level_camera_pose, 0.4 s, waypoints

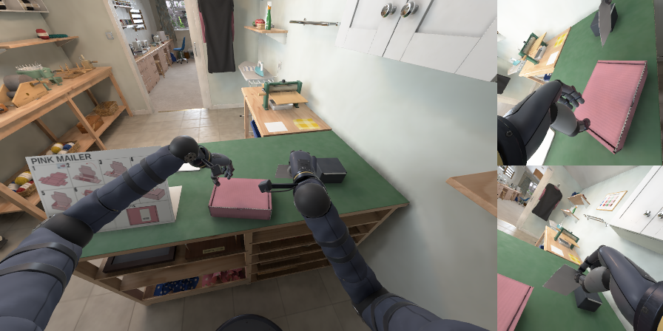R 145 383 417, 6 79 61, 13 -61 78, 0, tips 16 47 122, 17 55 124, 7 45 63, -10 43 56, -22 42 51. L -96 454 428, -3 100 3, -64 0 -77, 33, tips 15 -23 124, 21 -71 125, 4 -71 125, -12 -72 121, -27 -74 109. Base. Head -3 42. Camera 605, 0 67 74, 100 0 0
R536596354506579561513439578000t500500500i500500500m500500500r500500500l500500500 L476614357497600503436500423033t500500500i500500500m500500500r500500500l500500500 B500500500 E500500

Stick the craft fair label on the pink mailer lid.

R513598355507565575512425565000t503526485i507467479r500499500 L473612361496600504430500428033
